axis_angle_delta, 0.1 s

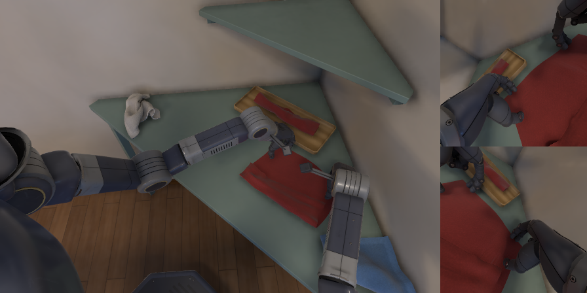R 651 -179 23, -1 0 -100, 98 22 -1, 49, tips 15 15 125, 24 78 125, 6 78 126, -10 40 66, -22 40 59. L 663 17 24, -1 0 -100, -98 20 1, 49, tips 15 -15 125, 23 -79 125, 6 -79 125, -10 -40 66, -21 -39 59. Base. Camera 163 -210 776, 41 42 -81, 67 -74 -5

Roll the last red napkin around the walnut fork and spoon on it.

right position: 0.0 0.0 -0.1; gripper: 4.8; thumb: 0.0 0.0 0.0; index: 0.0 -0.1 0.0; middle: 0.0 0.0 0.0; ring: 0.0 0.0 0.0; little: 0.1 -0.1 0.1
left position: 0.0 0.0 -0.1; gripper: 4.9; thumb: 0.0 0.0 0.0; index: 0.0 0.0 0.0; middle: 0.0 0.1 0.0; ring: 0.0 0.0 0.0; little: 0.0 0.0 0.0
base: 0.0 0.0 0.0
